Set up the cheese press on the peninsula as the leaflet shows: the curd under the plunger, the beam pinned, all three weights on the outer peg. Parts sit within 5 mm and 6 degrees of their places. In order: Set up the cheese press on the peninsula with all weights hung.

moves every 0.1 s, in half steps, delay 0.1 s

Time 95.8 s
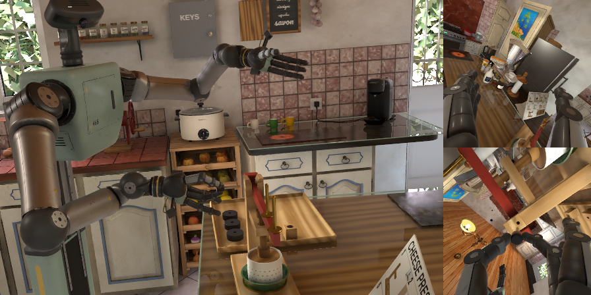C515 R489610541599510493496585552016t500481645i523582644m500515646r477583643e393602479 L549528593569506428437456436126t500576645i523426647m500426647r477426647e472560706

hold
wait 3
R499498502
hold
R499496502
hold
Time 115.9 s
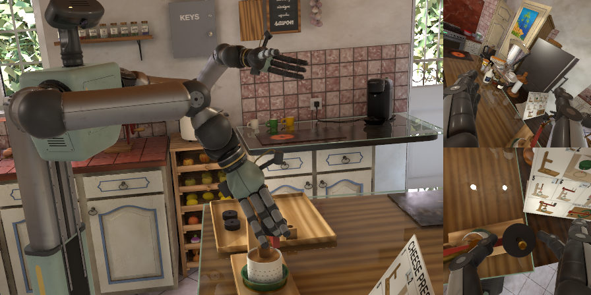C515 R520603469549587493494495400068t500457645i523595636m500542647r477601631e411535462 L549528592569506428437456436126t500576645i523426647m500426647r477426647e471560706

R452482502i500504497
R429480512500498500500i500504497
R416484527500496500500t500499500i500504496m500501500r500502498
R430502554500492500500i500504496e457498486
R455524582502490501500
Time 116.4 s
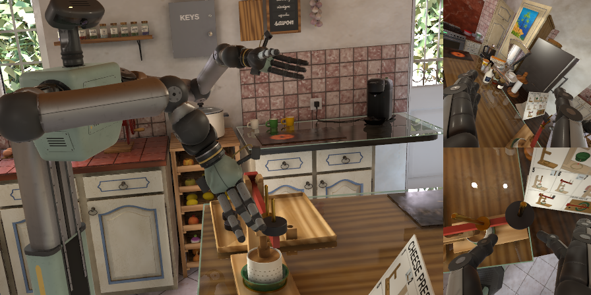C515 R504599473550587493496495400068t500456645i523598633m500542647r477600631e397534457 L548528592569506428437456436126t500576645i523426647m500426647r477426647e471560706

R470536594502488501500t500499500
R473538597502488501500m500501500
R472536598500488500500t500499500
R468534597500488500500t500498500m500501500
R469534596500488500500m500501500
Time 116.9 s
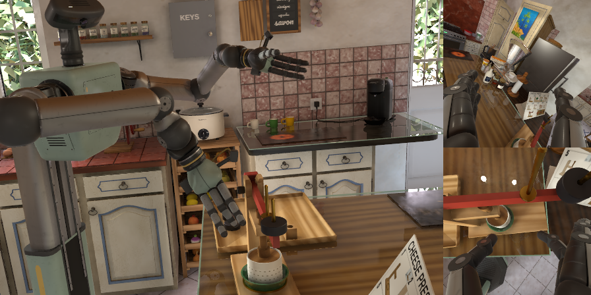C515 R496609499550587499507495400070t500456645i523598633m500543647r477601631e401537458 L549529593569506428437456436126t500576645i523426647m500426647r477426647e471560706

R470536597502488501500
R473536597502488501500m500501500e549508519
R474536595500488500500t500499500m500502500e555506524
R477534595500488500500
R476536596500486500500t500498500
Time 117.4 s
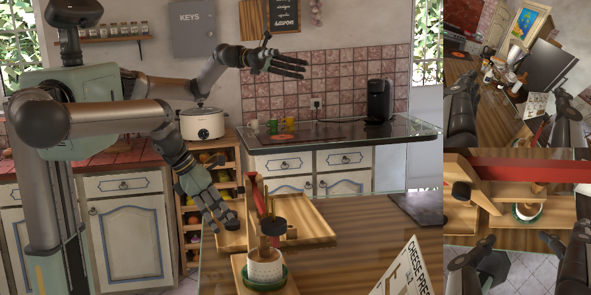C515 R489619525549587505518495402073t500454645i523598633m500544647r477601631e414540463 L549529593569506428437456436126t500576645i523426647m500426647r477426647e472561706

R478534598501488498500
R482534596501488498500m500501500
R488536598500488500500
R493538597502488501500t500499500m500501500
R499538600502488501500t500499500m500501500
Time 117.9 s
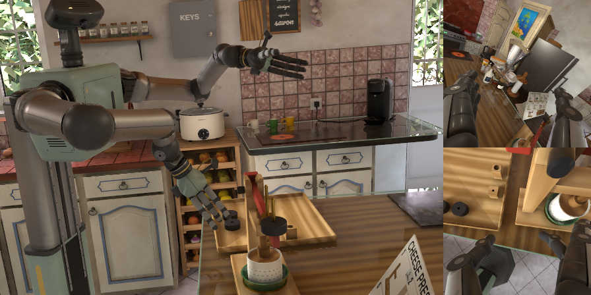C515 R485629553549587511529495405075t500453645i523598633m500546647r477601631e434547478 L548528593569506428437456436126t500576645i523426647m500426647r477426647e472561706

R504534596500488500500t500498500m500502500e565524573
R507534596501488498500e556524574
R509534594501488498500
R510536596500486500500
R514534597501488498500t500499500m500501500
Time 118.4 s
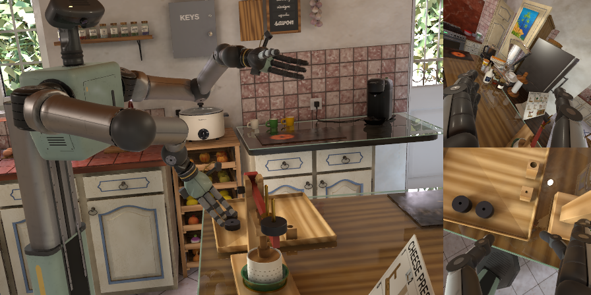C515 R488640580547587517540496409078t500451645i523598633m500547647r477601631e449554499 L549528593569506428437456436126t500576645i523426647m500426647r477426647e471560706

R516534595501488498500
R515532589501488498500
R512524571501490498500
R508518548
R504506521500498500500
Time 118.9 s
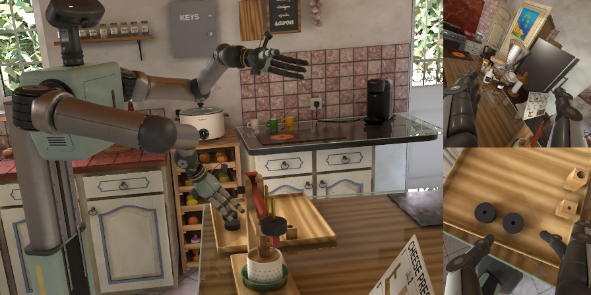C515 R492649603545587521549496413079t500451645i523598633m500548647r477601631e456561517 L549528593569506428437456436126t500576645i523426647m500426647r477426647e471560706

R497500503
hold
hold
hold
hold
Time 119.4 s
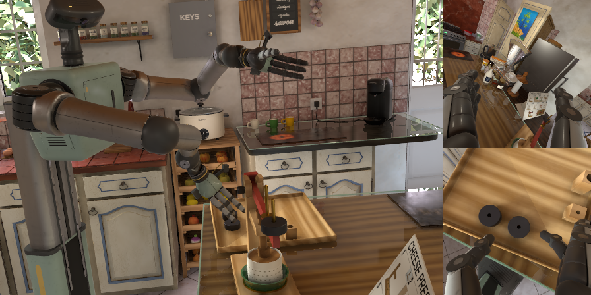C515 R493649604545587521550496413079t500451645i523598633m500548647r477601631e456561518 L549528593569506428437456436126t500576645i523426647m500426647r477426647e472560706

hold
R497500497
hold
hold
R497498497
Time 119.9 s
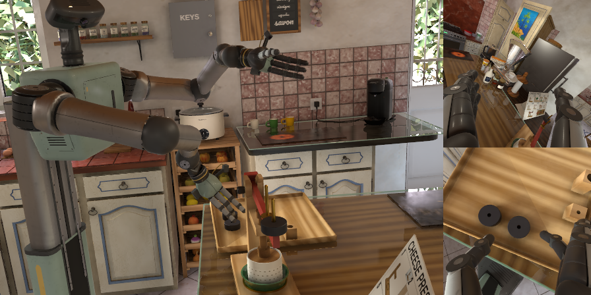C515 R493650604545587521550496413079t500451645i523598633m500548647r477601631e456562518 L549528593569506428437456436126t500576645i523426647m500426647r477426647e471560706

hold
R501504498t500501500i500502498m500499500
R506514499
R509526502501498498500t500503500i500505496m500497500r500502498
R513536503t500505500m500492500r500501499
R516540503t500501500m500499500r500502498
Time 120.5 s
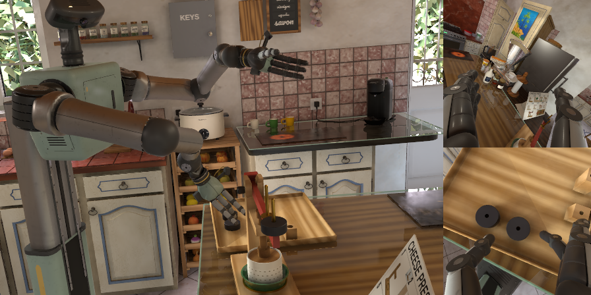C515 R494654605545587522550496414076t500452645i523598633m500546647r477600631e455565518 L549528593569506428437456436126t500576645i523426647m500426647r477426647e471560706

R512538504t500503500m500498500
R509530505i500502498m500499500
R506522502t500503500
R503514500t500504500i500500499m500492499r500502498
R500504500t500509500i500498502m500484498r500499501
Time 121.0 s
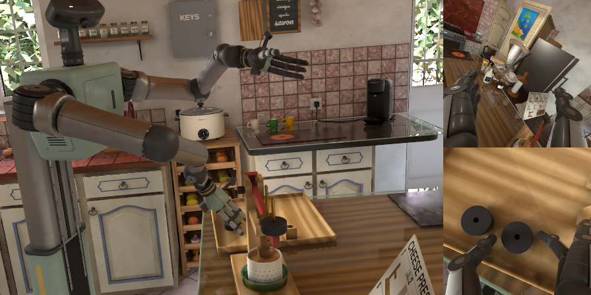C515 R498663606545586522550496414069t500456645i523601631m500542647r477600632e455569521 L549528593569506428437456436126t500576645i523426647m500426647r477426647e471560706

Rt500502500i500502498m500498500r500503497
Rt500499500m500506501
Rt500501500i500504496m500501501
Rt500506500m500499500r500503497
Rt500510500m500500499
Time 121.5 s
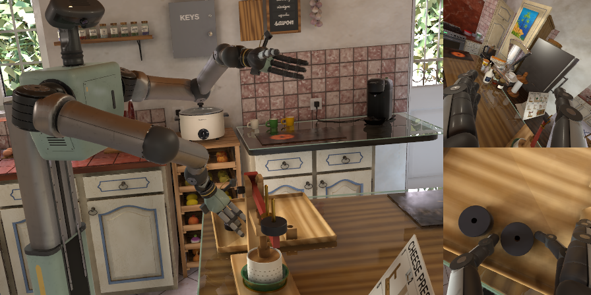C515 R498664606545586522550496414061t500459645i523599632m500538647r477599632e455569521 L549528593569506428437456436126t500576645i523426647m500426647r477426647e471560706

Rt500501500m500498500
Rt500506499i500503497m500487498r500502498
Rt500501500i500504496m500499500r500504497
Rt500505500m500500501
Rt500506499i500504496m500491498r500503497
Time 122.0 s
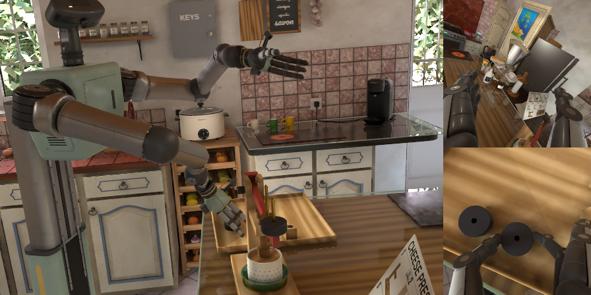C515 R498663606545586522550496414050t500465645i523598633m500533646r477600632e455569521 L549528593569506428437456436126t500576645i523426647m500426647r477426647e471560706

Rt500516496i500501499m500475493r500498501
Rt500524492i500498502m500463486r500494505
R497492497t500524492i500496503m500464486r500494505
R497478497t500525492i500495503m500463486r500494505
R498462499i500495503r500494505
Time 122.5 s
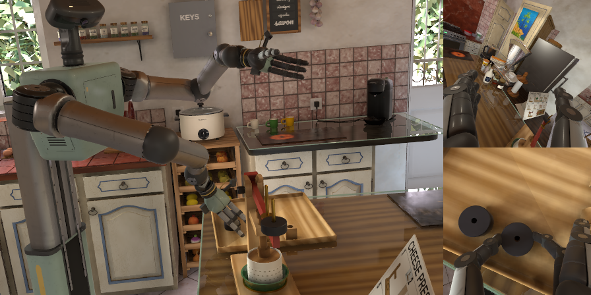C515 R498663606545586522550496414045t500468644i523594636m500531646r477596634e455568521 L549528593569506428437456436126t500576645i523426647m500426647r477426647e472560706

R496450499i500493504r500493505
R496448499i500493504r500493504
R498454499i500493504r500496503
R497472497i500493504r500495503
Ri500494503r500495503
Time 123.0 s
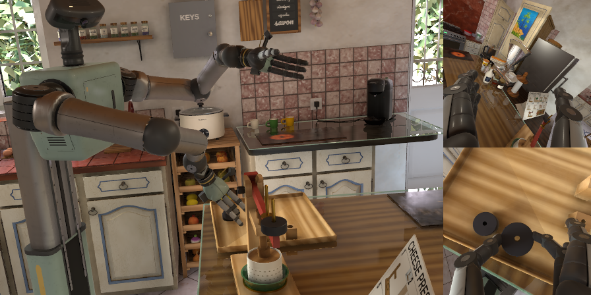C515 R498652606545586522550496414045t500468644i523584642m500531646r477589640e456562519 L549528593569506428437456436126t500576645i523426647m500426647r477426647e471560706

Ri500495502r500498501
Rr500498501
hold
R493492489500502500500
R487482472500504500500
R480470448500506500500i500499501m500464486r500498501
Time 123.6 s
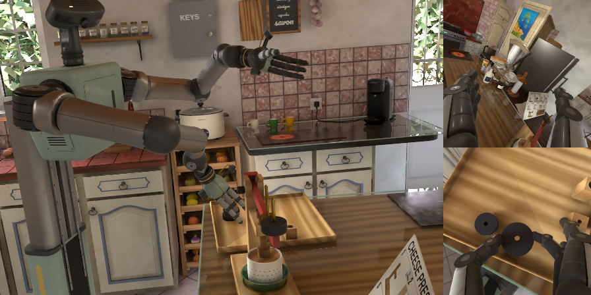C515 R498650604545586522550496413045t500468644i523578645m500531646r477584643e456561517 L549528593569506428437456436126t500576645i523426647m500426647r477426647e471560706

R471462428500508500500
R470454414500510500500
R471452409500510500500
R473450409500512500500
R474452412500512500500
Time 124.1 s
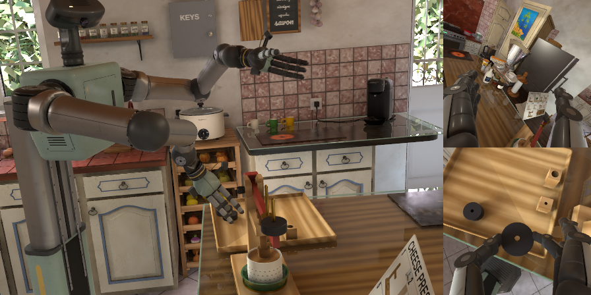C515 R491640583547586518542496409045t500468644i523577646m500531646r477582644e449553497 L549528593569506428437456436126t500576645i523426647m500426647r477426647e471560706

R476450409500512500500
R479450408500510500500
R482450408500510500500
R487450405499512502500
R490452407499512502500
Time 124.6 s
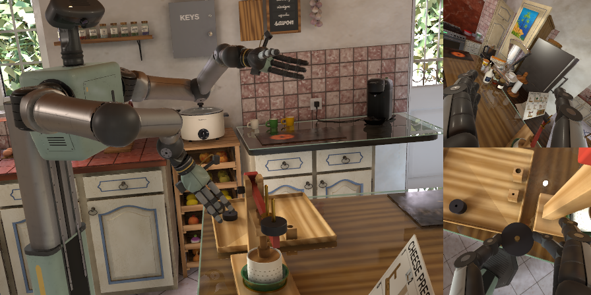C515 R486627558549586513532496405045t500468644i523577646m500531646r477582644e434544477 L549528593569506428437456436126t500576645i523426647m500426647r477426647e471560706

R496450407500512500500
R505450409500510500500
R512450412500510500500
R517448409500512500500
R520450411500512500500
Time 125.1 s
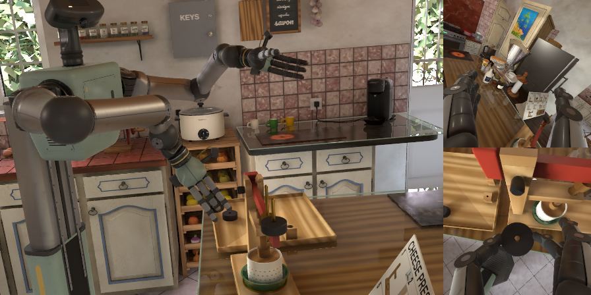C515 R488614533550586508522497403045t500468644i523577646m500531646r477582644e414538463 L549528593569506428437456436126t500576645i523426647m500426647r477426647e471560706

R524452414498510499500
R526452413497510500500e463482485
R528450415500510500500e469480490
R528450415500512500500e473486491
R528450412498512499500e481488495
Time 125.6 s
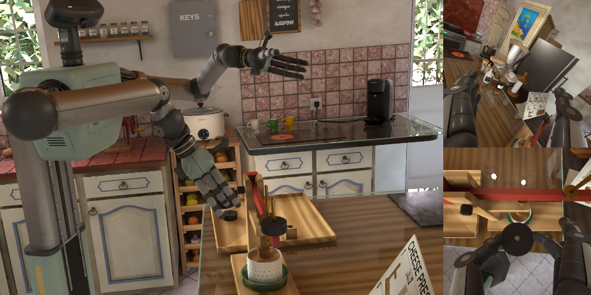C515 R495601508550587503512497401045t500468644i523577646m500531646r477582644e402533459 L549528593569506428437456436126t500576645i523426647m500426647r477426647e471560706

R528452415498510499500e488486498
R530452416500510500500
R531452414500512500500
R531452417498512499500
R531452417498512499500
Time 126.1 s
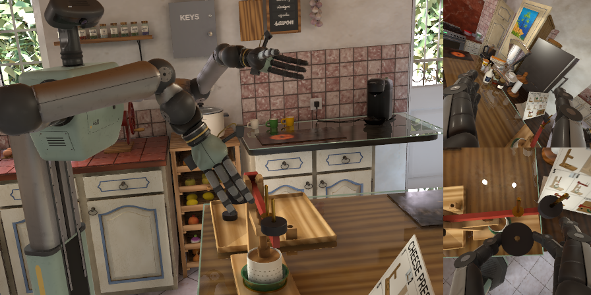C515 R504589484550587498502496400045t500468644i523577646m500531646r477582644e400530458 L549528592569506428437456436126t500576645i523426647m500426647r477426647e471560706

R525458430500510500500
R519466448498506499500
R510478469498504499500
R502488488
hold
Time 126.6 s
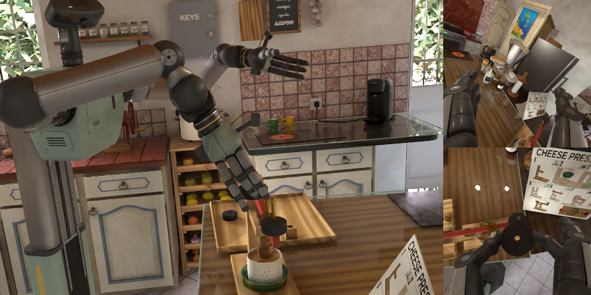C515 R510582469550587495495496400045t500468644i523577646m500531646r477582644e402528459 L549528592569506428437456436126t500576645i523426647m500426647r477426647e471560706

hold
hold
hold
hold
R496498505
hold
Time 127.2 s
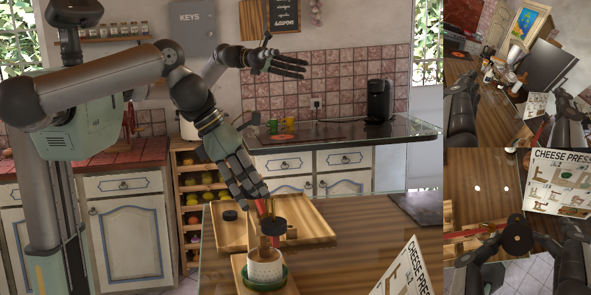C515 R510581469550586494495496400045t500468644i523577646m500531646r477582644e402528459 L549528592569506428437456436126t500576645i523426647m500426647r477426647e471560706

hold
R497494503
hold
R500496503
R516496500
R531498497500500503500
R541500497e545480524
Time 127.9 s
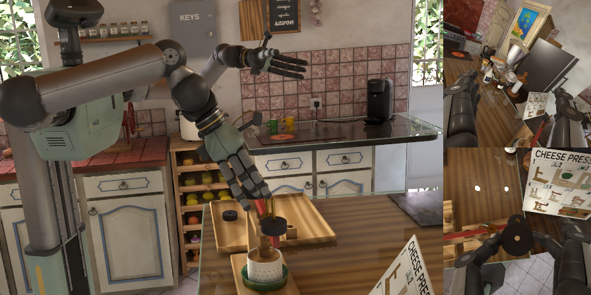C515 R513581469550587494495496400045t500468644i523577646m500531646r477582644e406527461 L548528592569506428437456436126t500576645i523426647m500426647r477426647e471560706

R542502498500500503500e545476526
R525502497e532488518
R506506499e517498508
R496508502
R493508502
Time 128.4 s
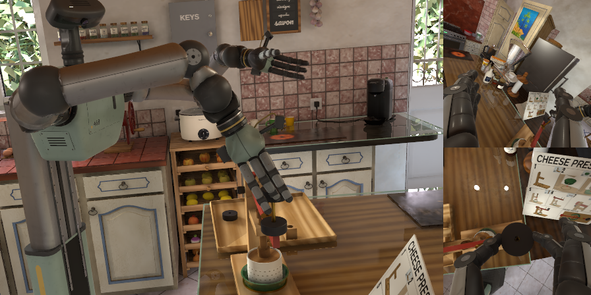C515 R520584468548588495495496400045t500468644i523577646m500531646r477582644e412525464 L549529593569506428437456436126t500576645i523426647m500426647r477426647e471560706

R495518503
R499526504
R501534506
R498538506
R496534505
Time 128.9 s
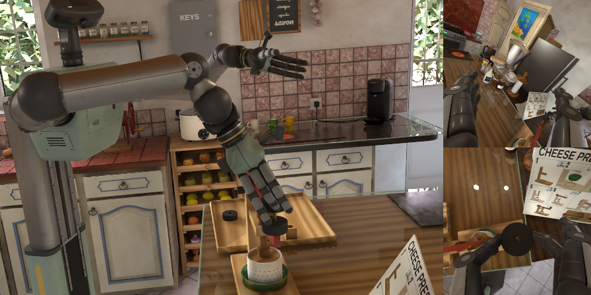C515 R520592468548588494495496400045t500468644i523577646m500531646r477582644e412528463 L549528592569506428437456436126t500576645i523426647m500426647r477426647e471560706

R496524505t500519495m500472491r500499500
Rt500506499m500490498
Rt500499500m500500501r500501500
R497496503m500500499r500501500
Rt500499500m500500499
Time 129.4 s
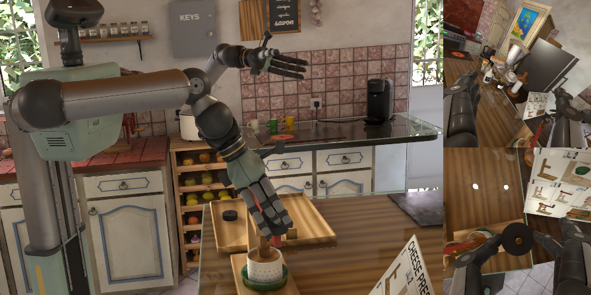C515 R520597469548587495495496400049t500467644i523577646m500533647r477582644e412530463 L548528592569506428437456436126t500576645i523426647m500426647r477426647e471560706

Rt500499500
Rt500497500m500501500
Rt500493500i500508496m500505500r500507496
Rt500491500i500514492m500509500r500513491
Ri500514492r500514490
Ri500513491m500504500r500513490
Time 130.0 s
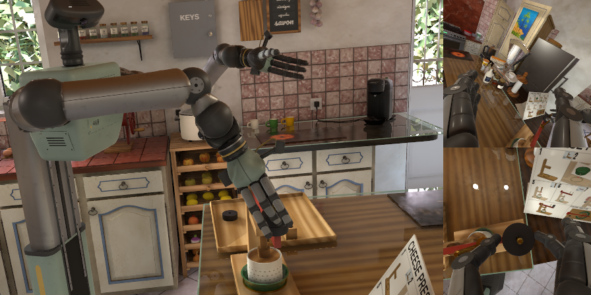C515 R520596469548587495495496400062t500460644i523586641m500540646r477590639e412530463 L549528592569506428437456436126t500576645i523426647m500426647r477426647e471560706

Ri500512491r500509493
Ri500510492r500506495
hold
hold
R476492501i500502499r500501499
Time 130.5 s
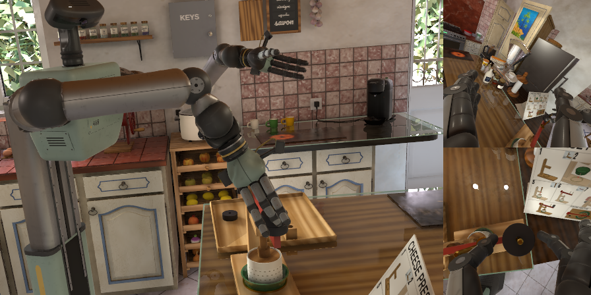C515 R520597469548587495495496400067t500457644i523601630m500542646r477602630e412530463 L549528592569506428437456436126t500576645i523426647m500426647r477426647e471560706

R453484503
R430480510
R417482523500496500500t500499500
R432502553500492500500
R456522580502490501500t500498500m500501500
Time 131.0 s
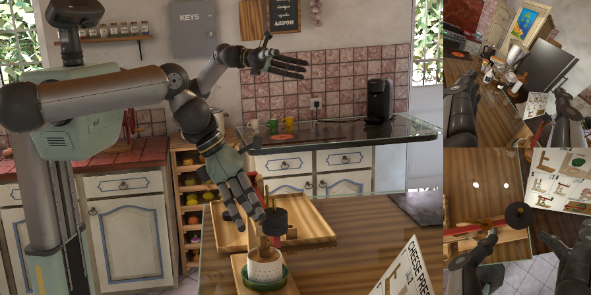C515 R505593473549587495497496400068t500457644i523603629m500542646r477602629e398531458 L548528592569506428437456436126t500576645i523426647m500426647r477426647e471560706

R473534594502488501500
R476538596500488500500e515504504
R474536595500488500500e519504505
R470534597500488500500e525504507
R471534593500488500500
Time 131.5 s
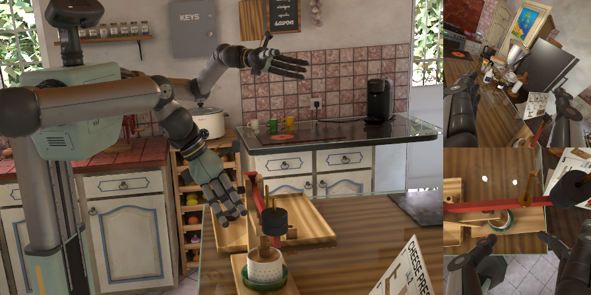C515 R498603498549587500508496400070t500456644i523603629m500543646r477602629e401533458 L549529593569506428437456436126t500576645i523426647m500426647r477426647e471560706

R474534592500488500500t500499500m500501500
R476534596503488500500
R477536595503488500500
R479536596500488500500t500498500m500501500
R478536598500486500500e563504533
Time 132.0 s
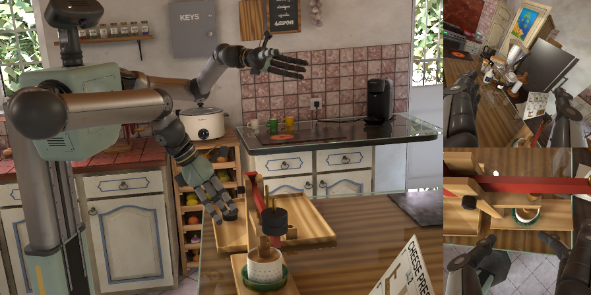C515 R491613524549587506519497402071t500455644i523603629m500544646r477602629e414536463 L549528593569506428437456436126t500576645i523426647m500426647r477426647e472560706

R480534595500488500500m500502500e567508538
R480534595500488500500e572516545
R483534594500488500500
R484536595500488500500
R490534595501488498500t500499500
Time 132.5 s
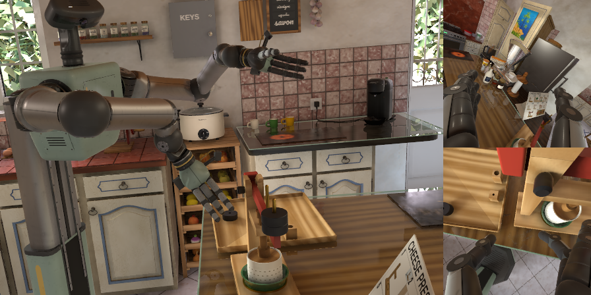C515 R487623551548587511530496405074t500454644i523603629m500545646r477602629e433539477 L549528593569506428437456436126t500576645i523426647m500426647r477426647e471560706

R493534595501488498500
R496534594500488500500t500498500m500501500
R499534594500488500500
R501534594501488498500m500502500e548522577
R502534597501488498500e544524582
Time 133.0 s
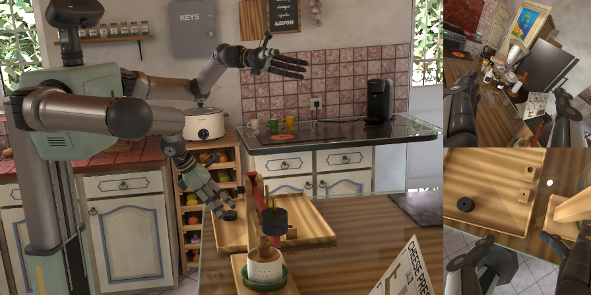C515 R486633577546587517541496409076t500452644i523603629m500546646r477602629e449547497 L549528593569506428437456436126t500576645i523426647m500426647r477426647e471560706

R504532596501488498500t500499500e535534580
R506532595500488500500e531534579
R508532592501488498500t500499500
R509534594501488498500m500501500
R510532593501488498500t500498500
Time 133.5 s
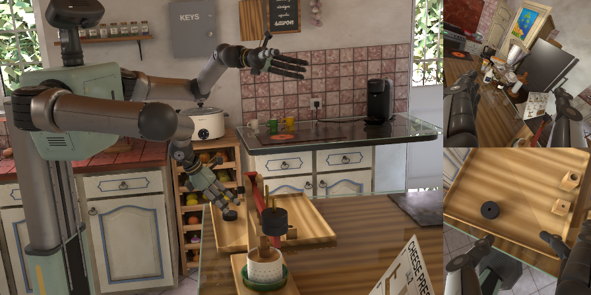C515 R489643604544587522551496414078t500452644i523603629m500547646r477602629e457555520 L549528593569506428437456436126t500576645i523426647m500426647r477426647e472560706

R511530588501488498500
R507524570501492498500
R505514545500494500500
R501506521
hold
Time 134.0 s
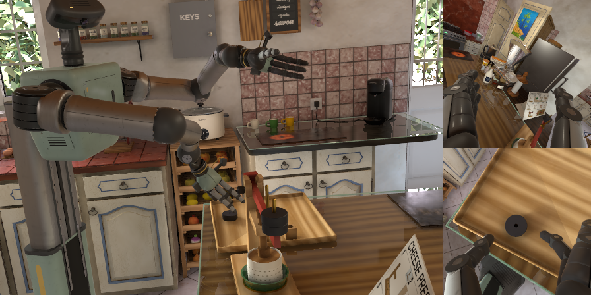C515 R492650624542587525558496418080t500450644i523603629m500548646r477602629e459560535 L549528593569506428437456436126t500576645i523426647m500426647r477426647e472560706

R497498497501500498500
hold
R497500497t500501500
R501508498
R506518502t500502500m500497500
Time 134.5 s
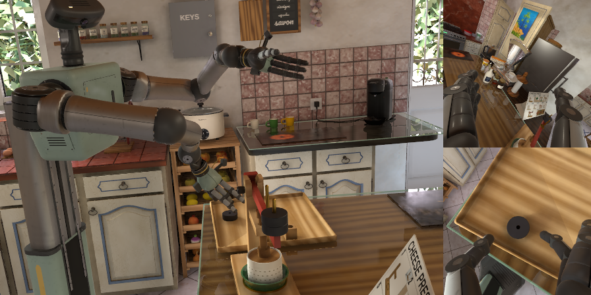C515 R492650624543587526558496419080t500450644i523603629m500548646r477602629e459560535 L549528593569506428437456436126t500576645i523426647m500426647r477426647e472560706

R512530504t500503501m500495501
R515538504500502497500t500508501i500498502m500487500r500497503
R512538504t500502500i500500499m500497500r500501500
R508532506501500498500t500503500m500499500
R505526504i500501499r500501499
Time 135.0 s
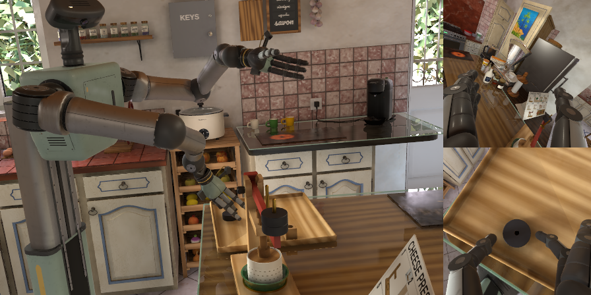C515 R496660625544586525557495418067t500455645i523601631m500540646r477603629e458566538 L549528593569506428437456436126t500576645i523426647m500426647r477426647e472560706

R504518501t500502500
R502508501i500503498
R497502500i500503497r500502498
Ri500502498
Rt500501500m500498500r500502498
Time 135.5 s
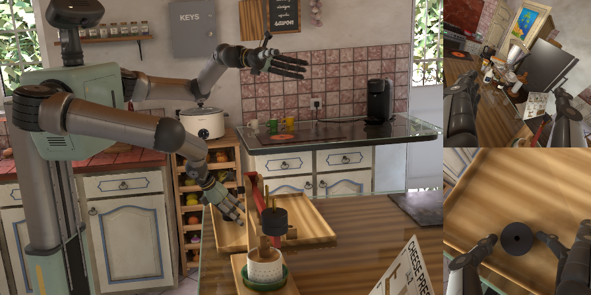C515 R497664626544586526557495418067t500456645i523602630m500541647r477601631e457567539 L549528593569506428437456436126t500576645i523426647m500426647r477426647e472560706

Rt500505500m500495500
Rt500508500m500491500
Rt500511500m500489500
Rt500511500m500495500
Rt500505500m500499500
